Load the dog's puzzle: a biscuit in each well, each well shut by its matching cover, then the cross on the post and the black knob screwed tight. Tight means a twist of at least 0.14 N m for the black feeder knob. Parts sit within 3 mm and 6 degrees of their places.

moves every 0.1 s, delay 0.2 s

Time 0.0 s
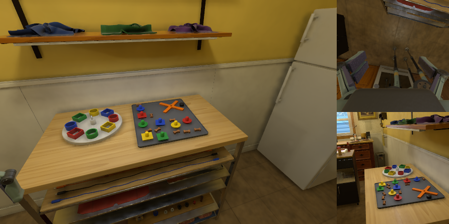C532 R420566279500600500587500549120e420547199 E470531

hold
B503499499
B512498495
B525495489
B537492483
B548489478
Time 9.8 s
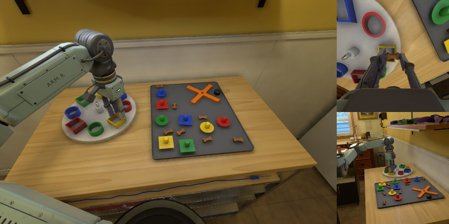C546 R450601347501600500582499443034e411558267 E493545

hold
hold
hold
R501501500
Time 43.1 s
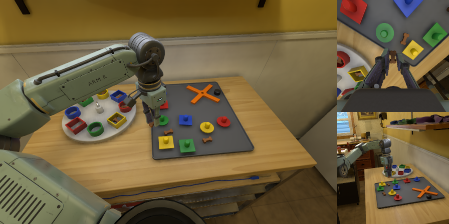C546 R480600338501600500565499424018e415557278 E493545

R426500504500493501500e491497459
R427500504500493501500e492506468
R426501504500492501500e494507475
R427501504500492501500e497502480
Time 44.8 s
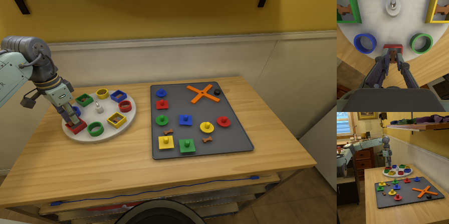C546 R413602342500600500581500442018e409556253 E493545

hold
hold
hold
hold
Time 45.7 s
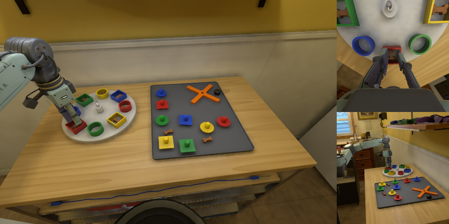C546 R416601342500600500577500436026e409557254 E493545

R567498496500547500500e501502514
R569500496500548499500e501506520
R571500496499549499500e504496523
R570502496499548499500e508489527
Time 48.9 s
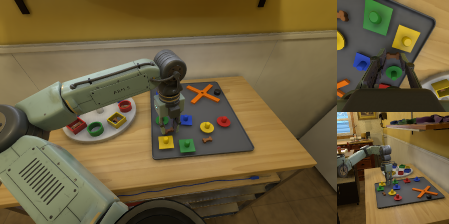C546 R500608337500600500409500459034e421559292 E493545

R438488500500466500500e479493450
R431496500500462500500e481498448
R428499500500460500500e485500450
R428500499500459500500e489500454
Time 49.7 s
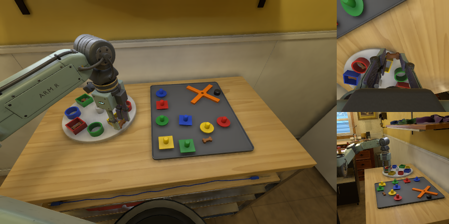C546 R453600337501600500475500403034e410557259 E493545

R470503500500483501500
R486503501500492501500
hold
hold
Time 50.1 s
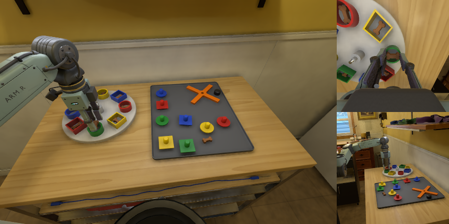C546 R432601337501600500516500401034e409556251 E493545

hold
hold
R501502500
R501505500
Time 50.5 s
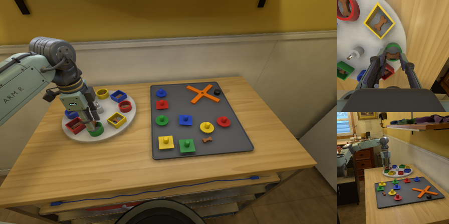C546 R432601337500600500517500401034e409556251 E493545

R501507500
R500507500500501500508
R500505500
hold
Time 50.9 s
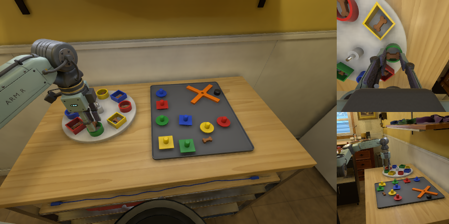C546 R432603337500600500516500401034e409558251 E493545

hold
hold
hold
R508493499500496500500
R519487498500491500500e504486503
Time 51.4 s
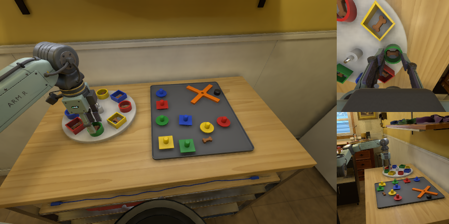C546 R432604337500600500516500401043e409558251 E493545

R537486497500483500500e505482505
R551490496500475500500e507478509
R563495495500470500500e509475514
R567498494500468500500e508483522
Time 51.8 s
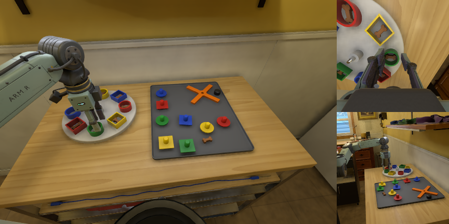C546 R443600336500600500532500405043e411551254 E493545

R570500494500468499500e508491530
R569500495500467499500e508499538
R570500494500467499500e511498543
R570500494500467499500e515500549
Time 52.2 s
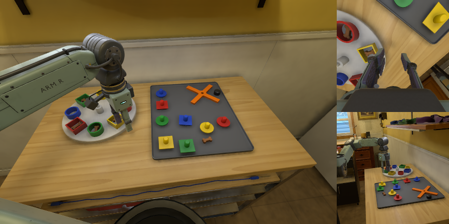C546 R469599334499600500570501428043e415546265 E493545

R568501494500468499500e519502553
R569503495500467499500e525506559
R568505495500467499500e531508560
R568507494500467499500e538502557
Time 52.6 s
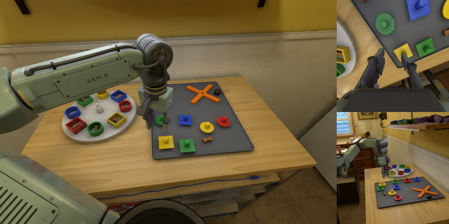C546 R498599331499600500594501467043e423546287 E493545

R565507494500469499500e542501552
R559506495500472499500e542504546
R545505497500478499500e534509536
R529504499500485499500e523507523
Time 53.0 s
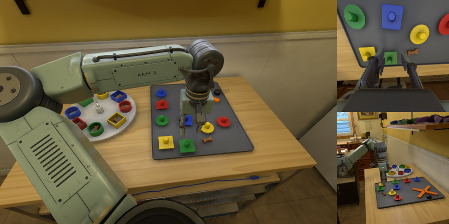C546 R525602328499600500599501511043e440546308 E493545

R513502500501493499500
hold
R500500500
R500500500
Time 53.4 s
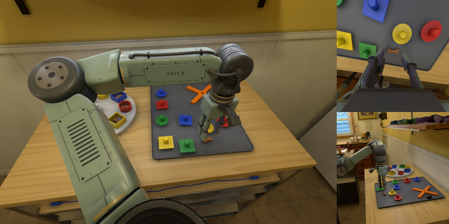C546 R535603327500600500596500529043e446548314 E493545

hold
R500503500
R500506500
R500513500
R499519500
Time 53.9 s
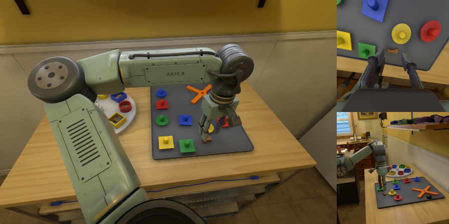C546 R535604327500600500596500529043e446549315 E493545

R499519499
R500515500
R500508500
R500504500500500500489
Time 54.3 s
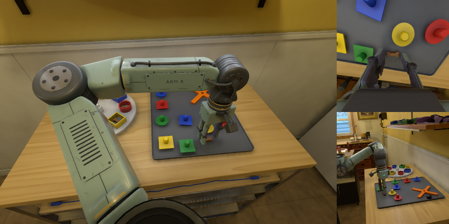C546 R535611327500600500596500529043e446552315 E493545

hold
R500501500
hold
hold
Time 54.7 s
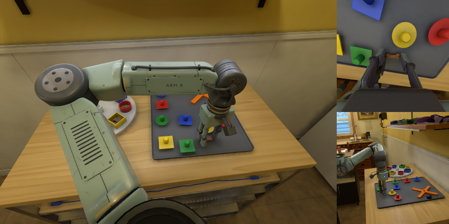C546 R535613327500600500596500529035e446552316 E493545

R500493500
R497483501
R487474503
R474471506500501500500e480492480
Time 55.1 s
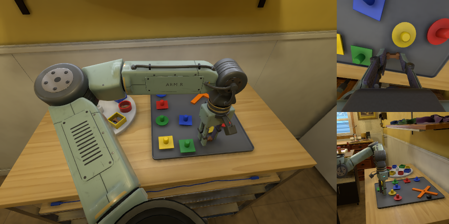C546 R535610327500600500596500529034e445551315 E493545

R456479510e468500471
R442488514500502500500e460510464
R434496515499502500500e458518460
R433500515e462519459
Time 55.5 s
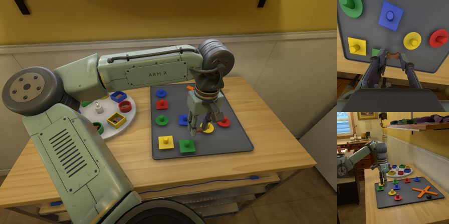C546 R522601330500600501596500528034e438550308 E493545

R433501515500502501500e468504453
R431501515e473499452
R432500515500502501500e479504459
R432500516500502501500e483501461
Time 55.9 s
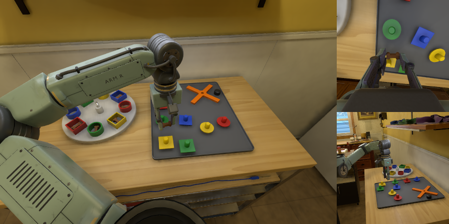C546 R491600338501600500597499525034e419555286 E493545

R433501516500502501500e488495464
R432500515500502501500e491497470
R432500515e492506478
R431501516500502501500e493509483
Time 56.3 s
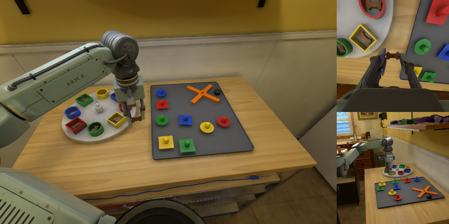C546 R464600344501600500598499522034e413556271 E493545

R433501516e498496487
R433501516500502501500e500491490
R431500516501502501500e501494498
R432500516501502501500e500502504
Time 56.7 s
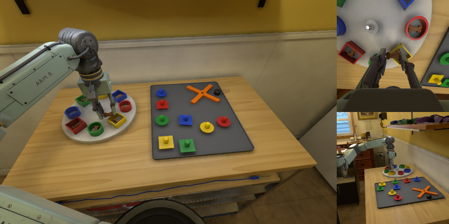C546 R436600351501600499598499520034e411556266 E493545

R435500516e501504509
R442501514500502501500e502505513
R456503511e503502512
R473504508e502502508
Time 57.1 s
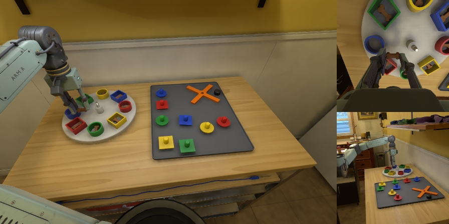C546 R412600356501600500598499518034e411557267 E493545

R488503504
hold
hold
hold
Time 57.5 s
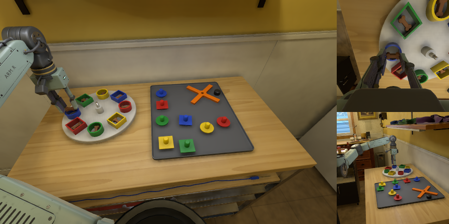C546 R402602359501600500599499516034e412558271 E493545

R500503501
R499505502
R500507501
R500507500500500500508
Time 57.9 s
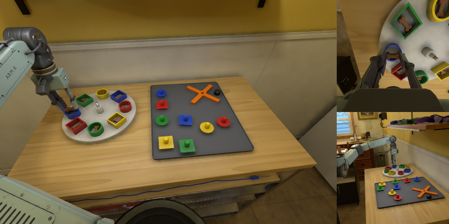C546 R401603359500600500599500517034e412559271 E493545

R500505500
hold
hold
hold
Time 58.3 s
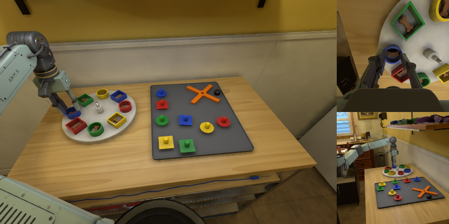C546 R401605359500600500599500517043e412560271 E493545

hold
R507493505
R515487511500500500489
R529485522
R540490529e512492527
R550495534e515493532
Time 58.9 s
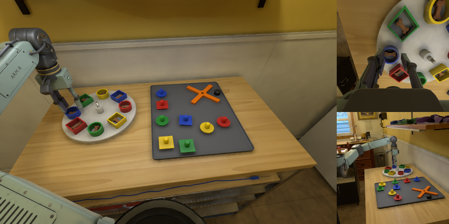C546 R405601362500600500599500517038e414558275 E493545

R553498534e517494532
R556499532
R556500530
R558501528e520499531
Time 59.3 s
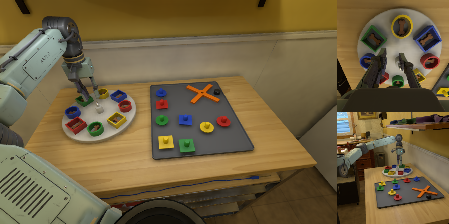C546 R426599376500600500599500516032e421555289 E493545

R558501525501500500500e521497529
R560501522e522497528
R560502519e523501528
R562504517e525500528
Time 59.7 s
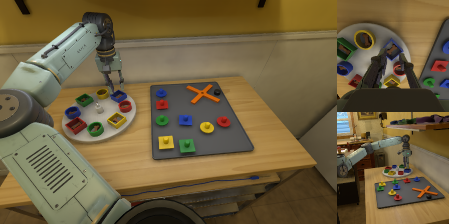C546 R447599385500600500599500517032e427555299 E493545

R563506515e526501526
R561506512e526501524
R555506509e525502522
R543505506e520500516
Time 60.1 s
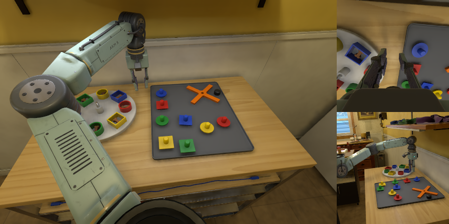C546 R476601393500600500599500516032e440555313 E493545

R526503503e512500509
R512501501
hold
hold
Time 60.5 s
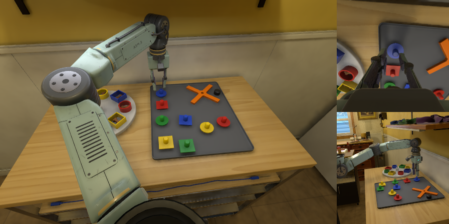C546 R491603395499600500599500517032e447555318 E493545

hold
hold
R500500501
R500502501
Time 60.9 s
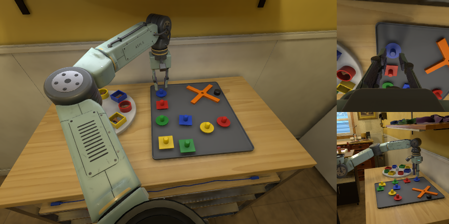C546 R492603395500600500599500516032e447555318 E493545

R500509501
R500516500
R500518500
R499515500500500500483
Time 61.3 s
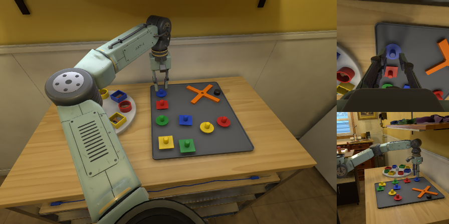C546 R492606395500600500599500516032e446557318 E493545

R500509500
R500505500
hold
hold
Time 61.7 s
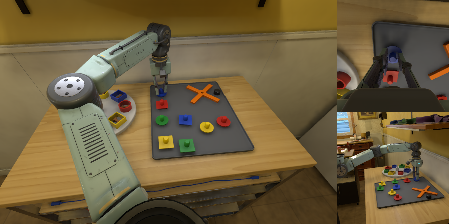C546 R492610395500600500599500516018e445560318 E493545

R499492500
R497482500
R486471499e498485494
R472468496e493483490
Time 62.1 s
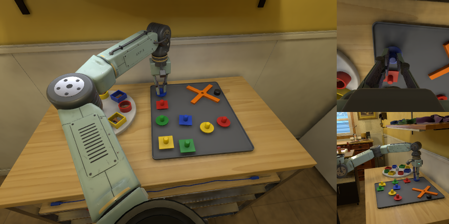C546 R491607395500600500599500517017e446558318 E493545

R452474493e482488482
R438485489e474495476
R430494485e469499471
R432498482e470502470
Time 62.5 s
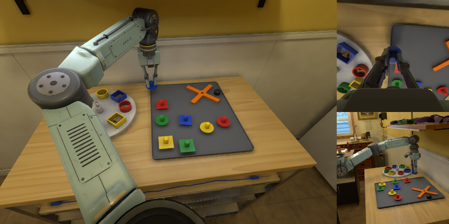C546 R474597393500600500599500517017e439553311 E493545

R433500479e472502470
R433501476e474501468
R434500473e475502466
R435500470e477501465
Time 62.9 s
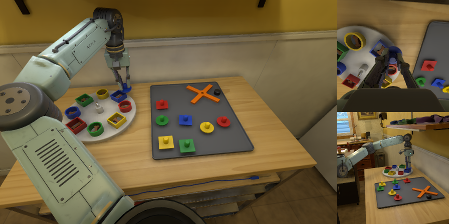C546 R446597385500600500599499516017e427554298 E493545

R438500467e479501464
R438501464e481502464
R441500462e483502464
R447501463e485504467
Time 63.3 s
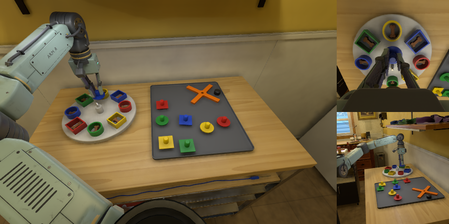C546 R420597372500600501599500516017e418555283 E493545

R462505472e490503475
R477510482
R490508492
R496503497
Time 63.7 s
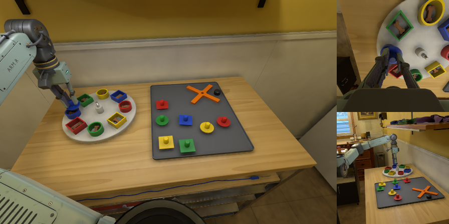C546 R403599360500600500599500516017e413557272 E493545

hold
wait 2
R501501501
R500502501
R500504500
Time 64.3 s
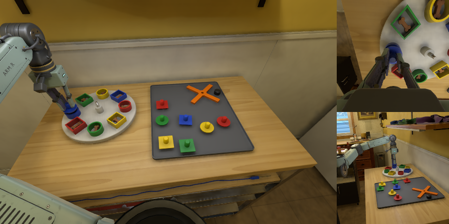C546 R402599359500600500599500516017e412557271 E493545

R500505500
R500505500
R500505500
R500505500
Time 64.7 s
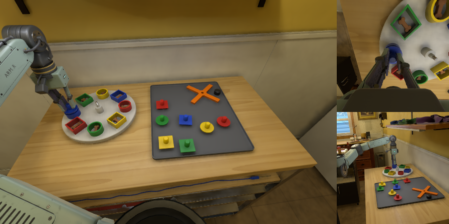C546 R402601359500600500599500516017e412558271 E493545

R500504500
hold
R500501500
hold
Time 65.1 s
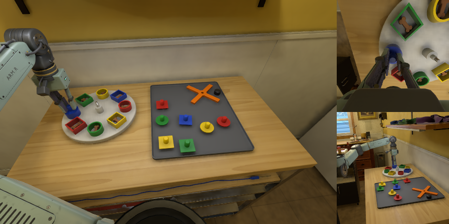C546 R401603359500600500599500516017e412559271 E493545

hold
R500500500500500500514
R500499500
R500493500
R501486500
R502481499
R506482498
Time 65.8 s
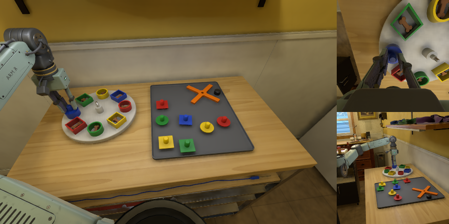C546 R402601359500600500599500517032e412558271 E493545

R518489494e500491494
R532496490e498494487
R547500485e497496484
R556500482e497497484
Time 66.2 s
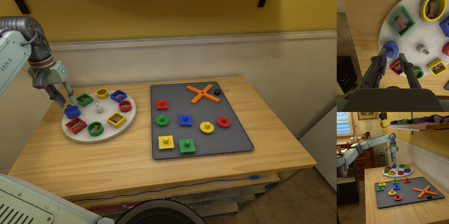C546 R405595358500600500599500517032e413555270 E493545

R562500480e498495486
R563500480e500494491
R565500479e501494495
R563499479e503492500
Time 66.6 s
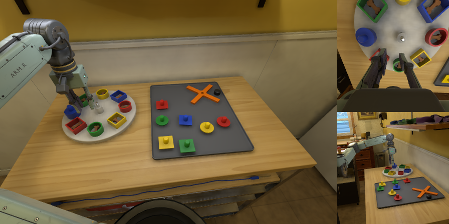C546 R430596350499600501599501516032e412553263 E493545

R563499480e503493504
R563500480e505491508
R565500480e507489513
R564500480e509487517
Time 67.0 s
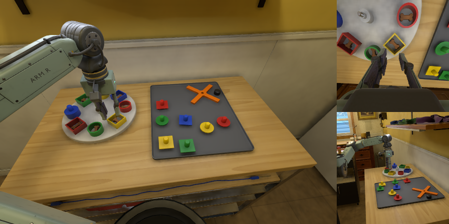C546 R452595342499600501599501517032e412550263 E493545

R565502480e511486521
R564505480e510496530
R565509480e512503539
R563511481e516501542
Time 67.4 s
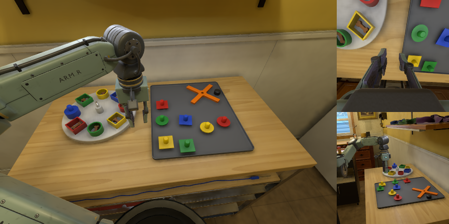C546 R481596333499600500599501517032e417544272 E493545

R561513481e519507547
R556512482e522505546
R542510487e519503535
R526507492e513506524
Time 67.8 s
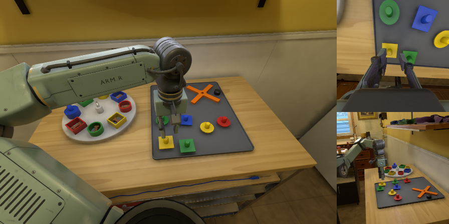C546 R506600324499600500599501516032e425546291 E493545

R513504496
hold
hold
hold
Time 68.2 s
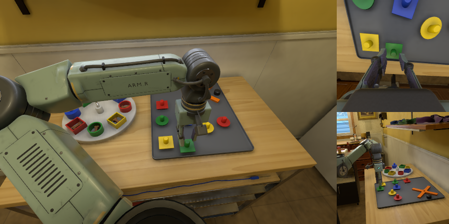C546 R516603321499600500599501516032e429547297 E493545

hold
hold
R500507500
R500515500
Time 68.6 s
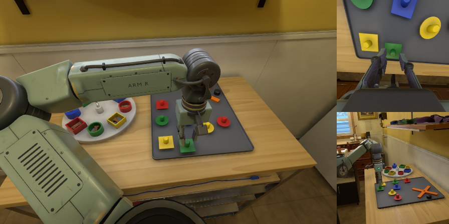C546 R516603321500600500599500516032e429547297 E493545

R500518500
R500515500500500500483
R500509500
R500504500
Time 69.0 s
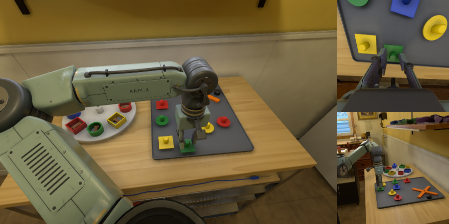C546 R516609321500600500599500516031e428550298 E493545

hold
hold
hold
hold
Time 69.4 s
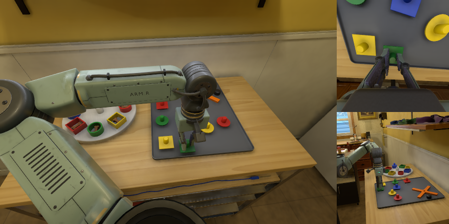C546 R516610321500600500599500517017e428550298 E493545

hold
R500492500
R498482503
R491472512500502500500
R481469523500505500500
R468476537500508500500e491504489
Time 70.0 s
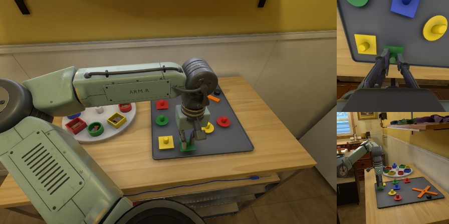C546 R515605322500600500599500516017e428549297 E493545

R458486547500509500500
R450494550500510500500
R447499549500511501500
R443501547500512501500e492502488
